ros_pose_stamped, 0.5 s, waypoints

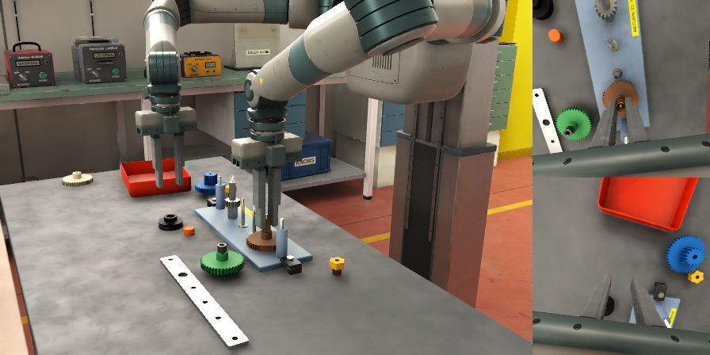R 574 -157 874, 0 0 -100, -100 0 0, 36. L 475 141 864, 0 0 -100, -100 0 0, 16. Base. Camera 958 1064 1286, -44 -84 -30, -89 46 0
right_pose: {position: {x: 0.5742, y: -0.1572, z: 0.8741}, orientation: {x: 0.708, y: -0.707, z: -0.001, w: 0.000}}
right_gripper: {position: 0.0360}
left_pose: {position: {x: 0.4751, y: 0.1409, z: 0.8644}, orientation: {x: -0.707, y: 0.707, z: -0.001, w: 0.002}}
left_gripper: {position: 0.0160}
base: {forward: 0.0000, left: 0.0000, turn_left: 0.000}

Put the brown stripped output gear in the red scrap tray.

right_pose: {position: {x: 0.5617, y: -0.1214, z: 0.9321}, orientation: {x: 0.708, y: -0.707, z: 0.000, w: 0.000}}
left_pose: {position: {x: 0.4769, y: 0.1566, z: 0.9316}, orientation: {x: -0.707, y: 0.707, z: -0.002, w: 0.002}}
left_gripper: {position: 0.0000}
base: {forward: 0.0001, left: 0.0001, turn_left: 0.000}
